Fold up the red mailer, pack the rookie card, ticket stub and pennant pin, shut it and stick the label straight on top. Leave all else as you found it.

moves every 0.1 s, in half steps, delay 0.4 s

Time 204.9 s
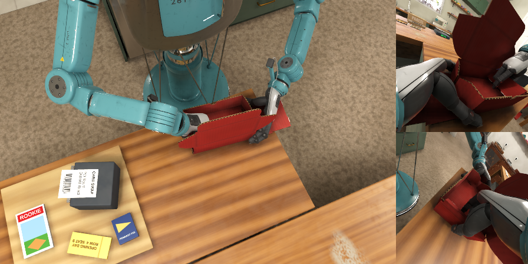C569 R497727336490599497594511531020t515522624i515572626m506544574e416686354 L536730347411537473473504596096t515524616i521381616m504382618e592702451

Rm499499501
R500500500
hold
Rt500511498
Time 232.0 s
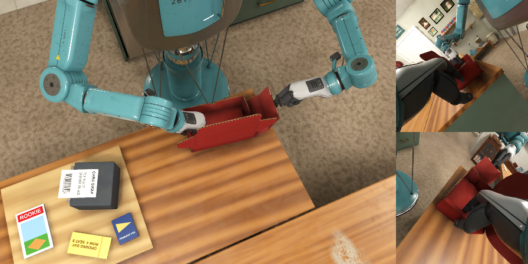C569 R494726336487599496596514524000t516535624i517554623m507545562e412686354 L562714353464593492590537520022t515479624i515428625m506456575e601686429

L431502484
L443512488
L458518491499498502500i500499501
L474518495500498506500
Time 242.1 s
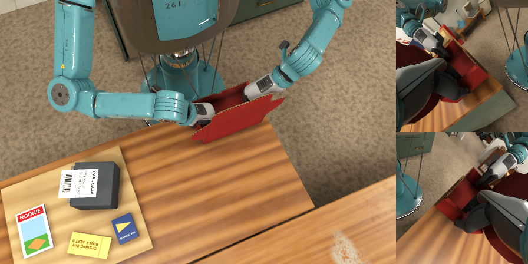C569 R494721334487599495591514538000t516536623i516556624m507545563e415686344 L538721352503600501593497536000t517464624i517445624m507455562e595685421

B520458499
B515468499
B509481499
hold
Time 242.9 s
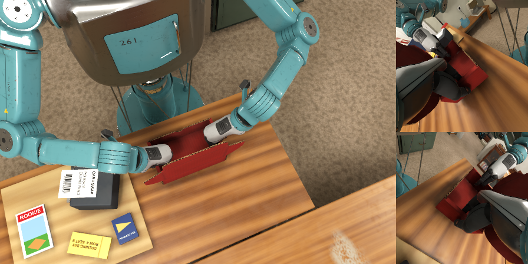C569 R471721310488599495592513538000t516536623i516555624m507545563e390686318 L515721328504600502593496536000t517464624i517445624m507455562e571685394

R506512502 L499512502
L499506502
hold
hold
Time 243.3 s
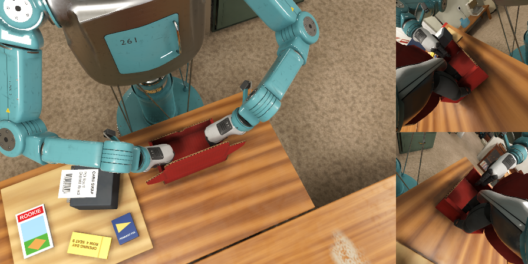C569 R472724311487599495592514538000t516536623i516555624m507545563e391687319 L515724328503600501593496536000t517465624i517445624m507455562e571686395

hold
Rt501510497i501494498 Lt500491497i500506497
Rt500504499i500498499 Lt500497499i500502499
Rt500499500i500501500 Lt500501500i500499500
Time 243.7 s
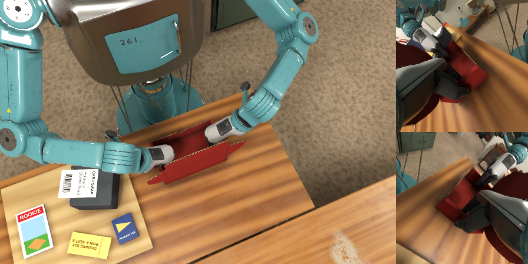C569 R473725311487599495592514538000t516535624i516555624m507545563e391687319 L516725329503600501593496536000t517465624i517445624m507455562e571686396

Rt500499500i500502500 Lt500501500
Rt500499499i500502500 Lt500501500i500498500
Rt500499499i499503500 Lt500501499i500497500
Rt500494500i499507501m500500502 Lt500505500i500493501m500500502
Rt500491500i499509501 Lt499510500i499489501m500499504
Rt500492501i499509502m500499507 Li499490501m500500505
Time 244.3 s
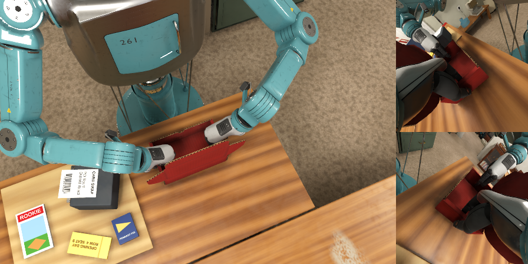C569 R473725311487599495592514538003t515533624i516557623m507545563e391688319 L515725329503600501593496536003t517468625i517444624m507455563e570686395

Rm500499504 Lt499505500m500502508
Ri500504501m500499507 Lt499501500i499497500m500503506
R500502500499500502500m499500506 Lt499499500i499498500m499501506
Rm499500507 Lm499500507
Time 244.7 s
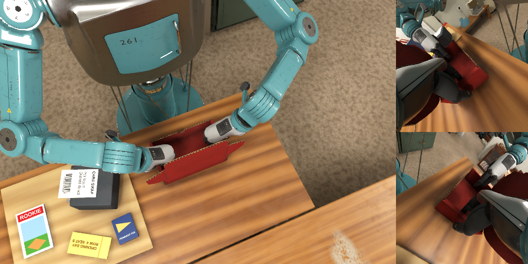C569 R473725311487599495592514538015t515525624i515566625m507545565e391687319 L515725329503600501593496536017t516476624i516434625m507454566e570686395

Rt500501500 Lm499498507
R498502499m500500504 Lm500499506
Rm500500503 Lm500499506
R498496499501500498500 L502502501m500500504
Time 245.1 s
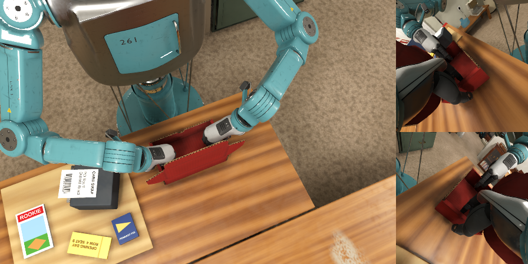C569 R473725311487599495592514538019t515523624i515570626m506544573e391687319 L515724328503600501593497536018t515477624i515430625m506457570e570686395

R496472499503500492500 L504478501499498502500
R494448500505502485500 L506452502499498504500
R493434502507502481500m500500499 L503434503498498506500m500500499
R489432502506502483500m500500498 L507434505498498506500m500500498
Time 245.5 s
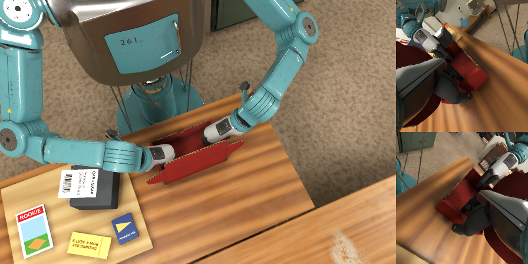C569 R473724311487599495592514538018t515524624i515570626m506544577e391687319 L515724328503600501593496536018t515476624i515430625m506456576e570686395

R467434497504506489500 L528440518498490506500
R442438490503510497500m500500498 L548446532497482508500m500500498
R426454487502510501500m500500499 L564456540497476508500m500500498
R428472483500510500500 L573466539497476508500
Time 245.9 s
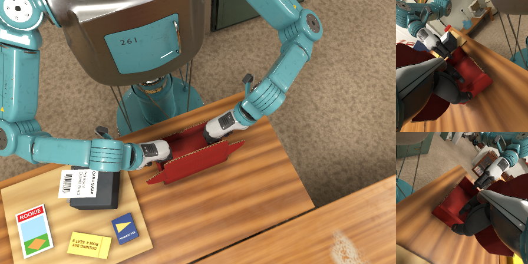C569 R472712311498600499593502537018t515524624i515570626m506544576e386685318 L516712329500600500593500537018t515476624i515430625m506456577e573682395

R452490487 L575478533497476508500
L567486526498478506500
R498500499 L542494513499486504500
R500500500501502503500 L516498503
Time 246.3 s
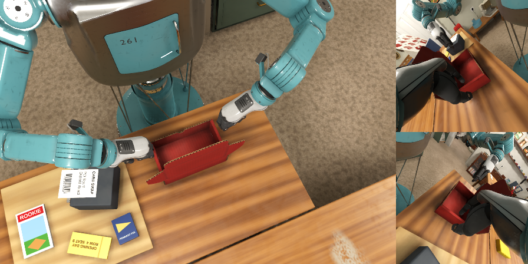C569 R458702308500600499595500530018t515524624i515570626m506544574e373680320 L528702337495600497586506551018t515476624i515430625m506456575e581676409

hold
R500500500500500500500
hold
hold
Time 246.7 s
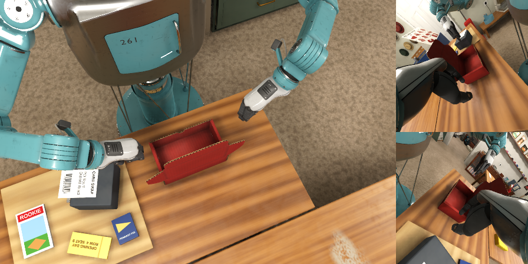C569 R456702308500600500596500529018t515524624i515570626m506544574e371679320 L537701340493600495580509560018t515476624i515430625m506456574e585671420

Rt500498501i500503500m500500501
Rt500484502i500519499m500502508
Rt500463498i500535495m498525534
Rt500450486i502548485m497565538
Rt499458483i506541483m498580523
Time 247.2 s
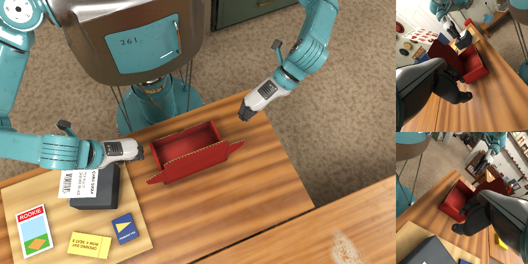C569 R456702308500600500596500529018t515524624i515570626m506544574e371679320 L537701340493600495580509560018t515476624i515430625m506456574e585671420

Rt498474484m500560502
Rt500489491i504511493
Rt501495495i501504497m501511495
hold
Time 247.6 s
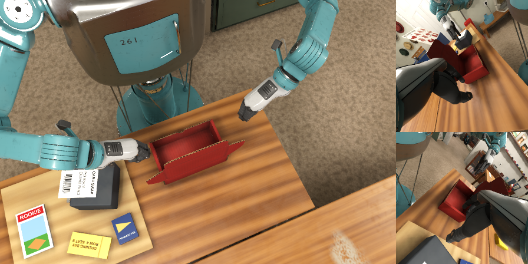C569 R456702308500600500596500529096t515482620i516612618m503583615e371679320 L537701340493600495580509560018t515476624i515430625m506456574e585671420

R485502495500508500500
R460502486500522500500
R440502479500532500500
R433502474500536500500
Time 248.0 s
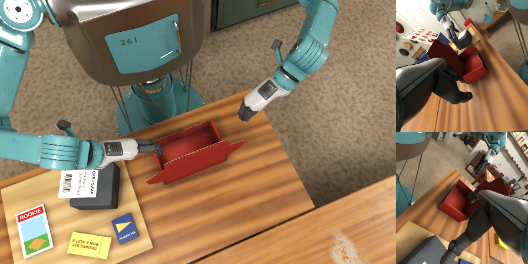C569 R456702308500600500596500529096t515465607i521629607m504628609e371679320 L537701340493600495580509560018t515476624i515430625m506456574e585671420

R433502472500538500500
R433502472500538500500
R432504470500536500500
R434504466500536500500
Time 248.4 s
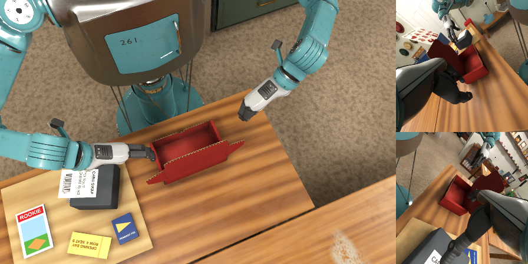C569 R447702304500600500599500512096t515464607i521630607m504630608e360675326 L537700340493600495580509560018t515476624i515430625m506456574e585671420

R435504462500536500500
R434504460500536500500
R434504460500538500500
R434504458499538502500
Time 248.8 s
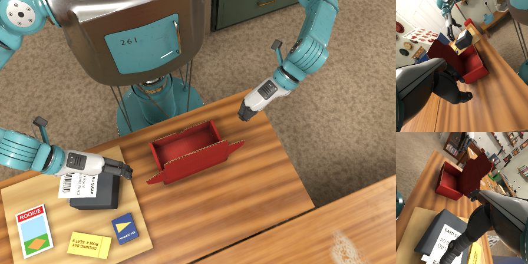C569 R433703298500600500599500485096t515464607i521630607m504630608e347667334 L537701340493600495580509560018t515476624i515430625m506456574e585671420

R435504456499538502500
R436502454500538500500
R437504455500538500500
R439504455500538500500
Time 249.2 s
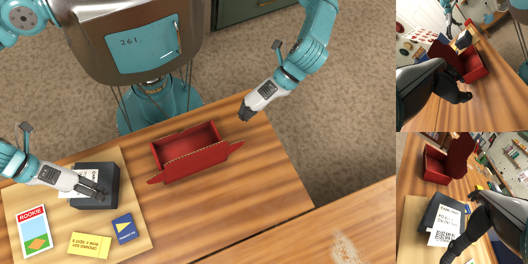C569 R418703288500600500590500456096t515464607i521630607m504630608e339656341 L537701340493600495580509560018t515476624i515430625m506456574e585671420

R442504459500538500500
R444502459497538501500
R448504461497538501500
R450504461500536500500
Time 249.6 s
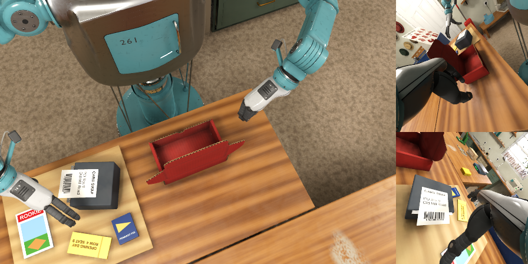C569 R406704279500600500576500436096t515464607i521630607m504630608e336645343 L537701340493600495580509560018t515476624i515430625m506456574e585671420

R455504465500534500500
R462502470500532500500
R473500480499524502500
R487500489
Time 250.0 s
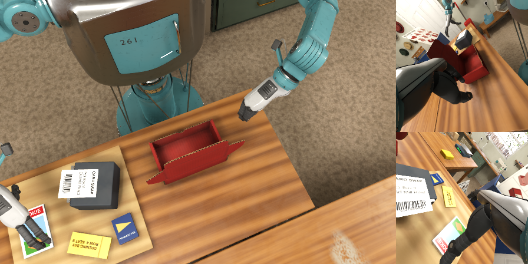C569 R394705269500600500553500415096t515464607i521630607m504630608e335641344 L537701340493600495580509560018t515476624i515430625m506456574e585671420

hold
R500500500500500500500
hold
R499506502t500503503i500497503m500497503
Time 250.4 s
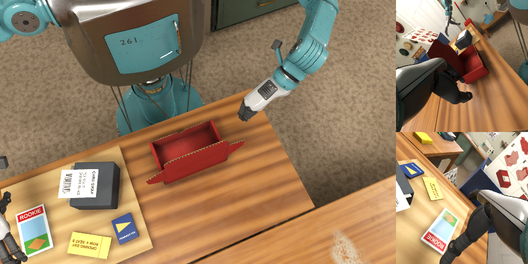C569 R388705265500600500538500408096t515464607i521630607m504630608e336643344 L537701340493600495580509560018t515476624i515430625m506456574e585671420

R501534503t500505505i500495504m500495504
R501564503i500495505m500495505
R501580503500502500500t500501501i500499501m500499500
R499580502t500504502i500497501m500498500
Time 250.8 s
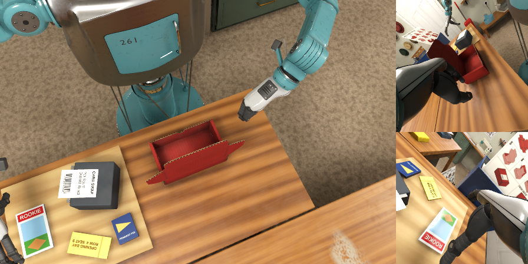C569 R388705264500600500538500408096t515464607i521630607m504630608e336643344 L537701340493600495580509560018t515476624i515430625m506456574e585671420

R501572503t500501501i500498501m500499501
R500560500t500502501i500496503m500498502
R500542500t500504502i500495503m500497502
R500524500t500499499i500501499m499500500
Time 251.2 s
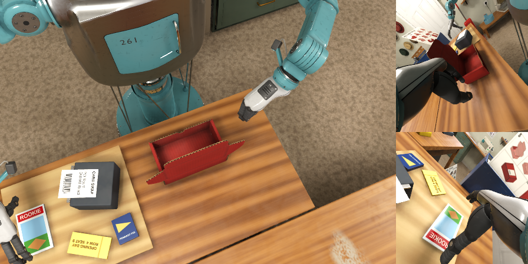C569 R388718265500600500537501407096t515468611i521625611m504626612e337653343 L537701340493600495580509560018t515476624i515430625m506456574e585671420

R500512500i500503499m500501500
hold
R500500500t500499500
hold
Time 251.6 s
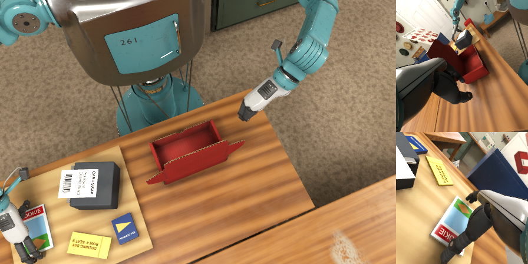C569 R388729265500600500537500407096t515472613i521620614m504623614e338660343 L537701340493600495580509560018t515476624i515430625m506456574e585671420

hold
Rt500504503i500492506m500494505
Rt500508505i500486509m500488508
Rt500511507i500491506m500487508
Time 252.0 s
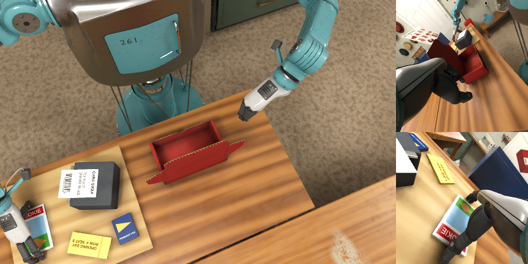C569 R388730265500600500537500407096t515470612i521624613m504625614e338660344 L537701340493600495580509560018t515476624i515430625m506456574e585671420

Rt500509505i500492504m500492504
Rt500501502i500497501m500492504
Rt500496497i500494503m500496501
Rt500498498i500493503m500495501
Ri500495502m500496500
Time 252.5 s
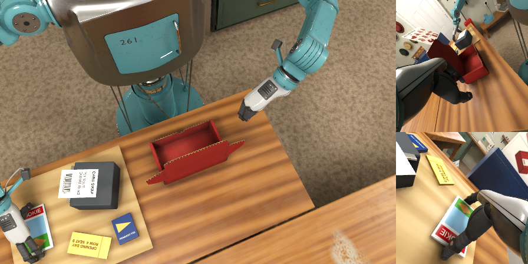C569 R388729265500600499537499407096t515477617i521615619m504618620e338660343 L537701340493600495580509560018t515476624i515430625m506456574e585671420

Rt500506502i500494502m500494502
Rt500507503
Rt500507503i500493503m500494503
Rt500506502i500490504m500492503
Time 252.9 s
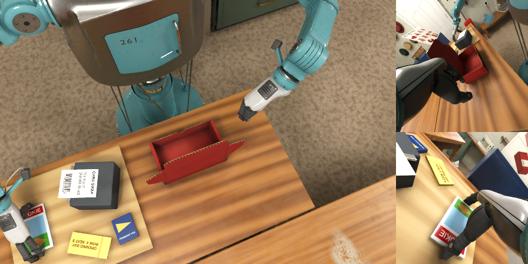C569 R388729265500600499537499407096t515474615i521612621m504617620e338660344 L537701340493600495580509560018t515476624i515430625m506456574e585671420

Rt500506502i499488505
Rt500507502
R499486504t500507503i499486505
R499448504
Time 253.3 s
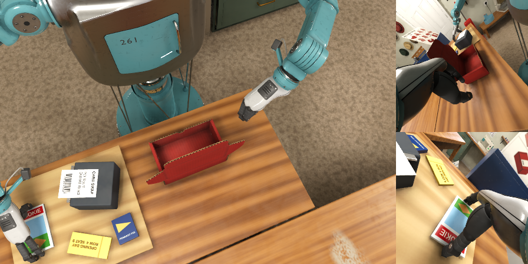C569 R388729265500600498537499407096t515478617i522614620m504617620e338659344 L537701340493600495580509560018t515476624i515430625m506456574e585671420

R500412500502498501500
R500400500500494500500
R512408508500484500500
R537422521502474501500
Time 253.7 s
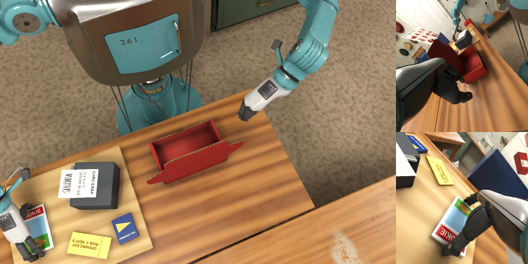C569 R388727265500600499537500407096t516478617i521613621m504614622e337656343 L537701340493600495580509560018t515476624i515430625m506456574e585671420

R561444536503468499500
R576466550501466498500t498509503i499488504m500497501
R581484558500464500500
R586494562500464500500
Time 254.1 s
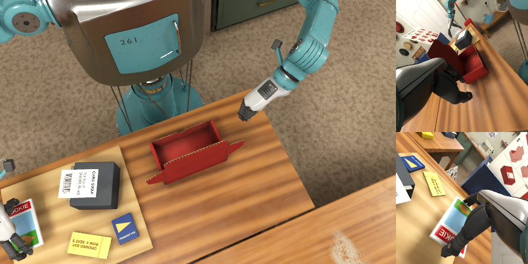C569 R390708266499600499545500411096t516477617i521612621m504613622e336642344 L537700340493600495580509560018t515476624i515430625m506456574e585671420

R589500561502464501500
R589504559500464500500
R592506558501464498500
R592506558501466498500
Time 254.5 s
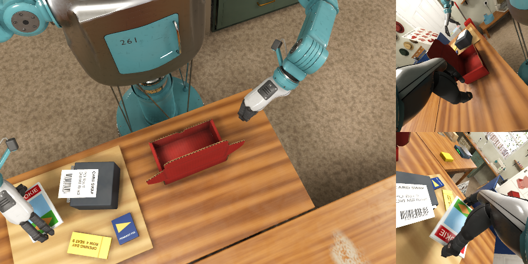C569 R405701277499600499566500424096t515477617i521612621m504613622e336646343 L537701340493600495580509560018t515476624i515430625m506456574e585671420

R593506554502464501500
R597506551502464501500
R597506549501464498500
R598506547501464498500t500510503m501497500
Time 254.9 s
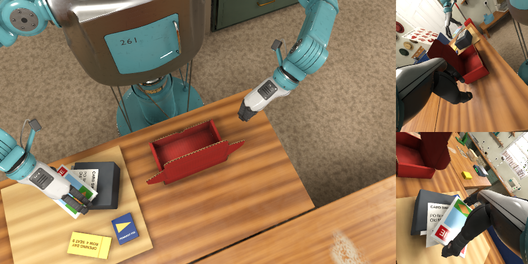C569 R424702290500600500583500444096t515477617i521612621m504613622e343664338 L537701340493600495580509560018t515476624i515430625m506456574e585671420

R597508543500464500500
R599506539500464500500
R597506536500462500500
R594506535501464498500
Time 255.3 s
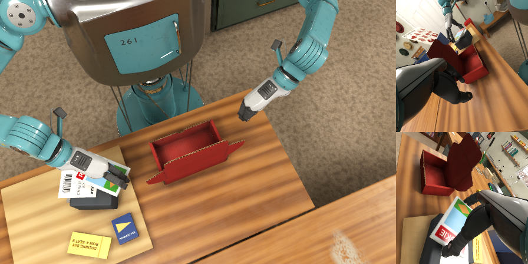C569 R444704302500600500595500467096t515477617i521612621m504613622e358677329 L537701340493600495580509560018t515476624i515430625m506456574e585671420

R588506533501464498500
R585504530500464500500
R582504527500466500500
R576504525501468498500
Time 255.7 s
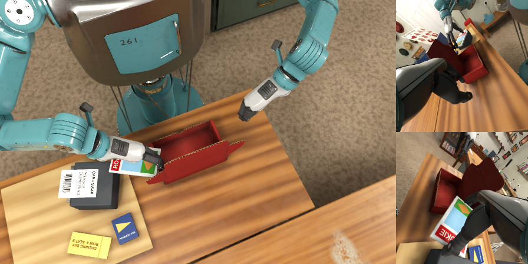C569 R464705310499600500600501494096t515478618i521613621m505614621e378684321 L537701340493600495580509560018t515476624i515430625m506456574e585671420

R568504524501468498500
R560504521501470498500
R546502514498478499500
hold
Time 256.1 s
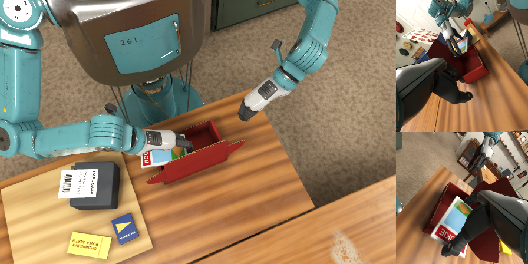C569 R482706317499600500598501519096t516478618i521613621m505614621e396686317 L537701340493600495580509560018t515476624i515430625m506456574e585671420

R504498501
hold
hold
R499534502
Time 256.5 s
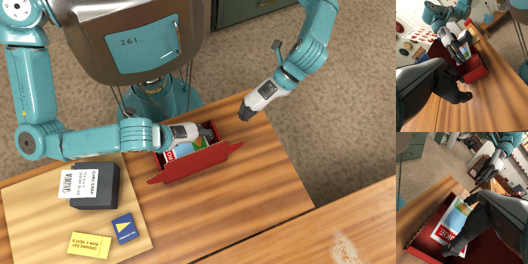C569 R493707321499600500593501537096t516478618i521613621m505614621e406685316 L537701340493600495580509560018t515476624i515430625m506456574e585671420

R499570502
R499592502
R500592500
R498576499
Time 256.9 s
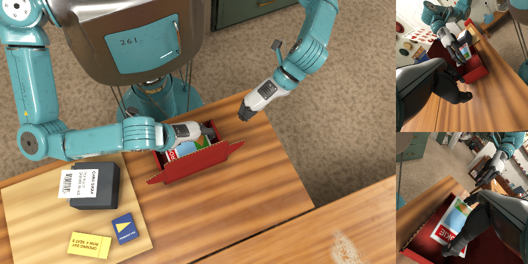C569 R493707321500600499593500537096t516478618i521613621m505614621e406686317 L537701340493600495580509560018t515476624i515430625m506456574e585671420

R498552499
R499530502
R500516500
R498512499
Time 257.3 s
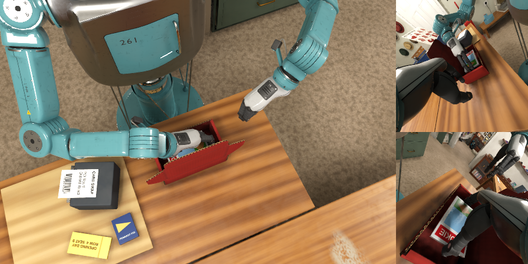C569 R493726321499600500593501537096t516478618i521613621m505614621e403692322 L537701340493600495580509560018t515476624i515430625m506456574e585671420

R498510499
hold
R498508499501500504500
hold
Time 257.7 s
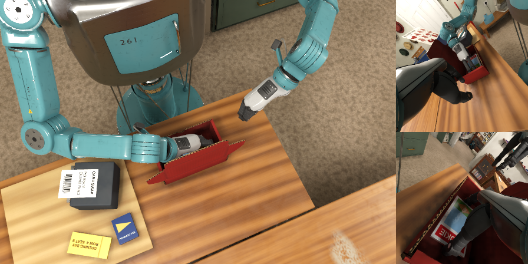C569 R493731321501600500593499537096t516478618i521613621m505614621e402694323 L537700340493600495580509560018t515476624i515430625m506456574e585671420

hold
R500500500500500500500
hold
hold
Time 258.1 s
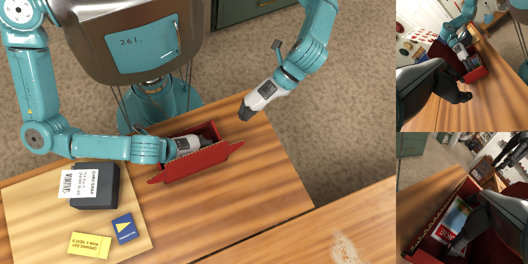C569 R493731321502600500593498537096t516478618i521613621m505614621e402694323 L537701340493600495580509560018t515476624i515430625m506456574e585671420

L500500500
R500500500500500500500
hold
hold
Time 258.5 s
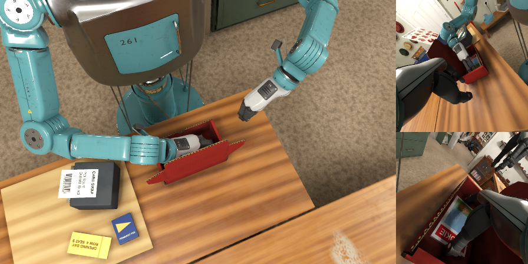C569 R493731321502600500593498537096t516478618i521613621m505614621e402694323 L537701340493600495580509560018t515476624i515430625m506456574e585671420

hold
Rt500508503i500490503m500498500
Rt499502501i500497501m500499500
Rt500499500i500501500m500501500
Rt500499499i500501499m500501499
Rt501498499i500501499m500502499
Rt500497498i500504498m500503498
Rt503494496i500509494m500506496
Rt499495496i500511491
Rt499498498i500505495
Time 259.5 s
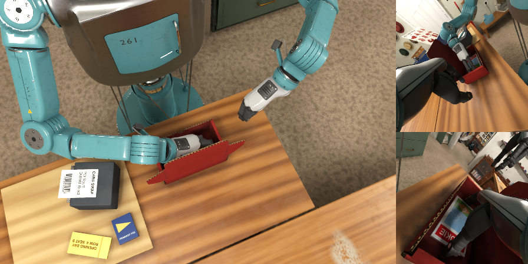C569 R493731321502600500593498537096t516476617i522614620m505616620e402694323 L537701340493600495580509560018t515476624i515430625m506456574e585671420

Rt498502500i500500497
Rt499502501i500498500
Rm499500500
Rt499500500
